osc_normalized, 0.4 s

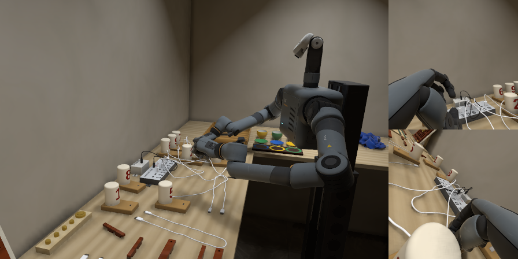R 503 -234 51, 21 12 -97, 87 43 24, 0, tips 17 44 122, 24 52 125, 6 57 125, -14 43 56. L 519 84 186, 28 -70 -65, -82 18 -54, 9, tips 17 -28 107, 25 -64 109, 6 -43 75, -13 -40 67. Base. Camera 553 1278 607, 0 -97 -26, -100 0 3

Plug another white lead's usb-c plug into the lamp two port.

[-0.001, -0.008, -0.049, 0.000, 0.000, 0.000, 1.00, 0.000, 0.000, 0.000, 0.000, -0.007, -0.006, 0.000, 0.000, 0.000, 0.000, 0.000, 0.000, 0.000, 0.000, 0.000, 0.000, 0.000, 0.000, 0.80, 0.000, 0.000, 0.000, 0.000, 0.000, 0.000, 0.000, 0.000, 0.000, 0.000, 0.000, 0.000, 0.000, 0.000, 0.000]
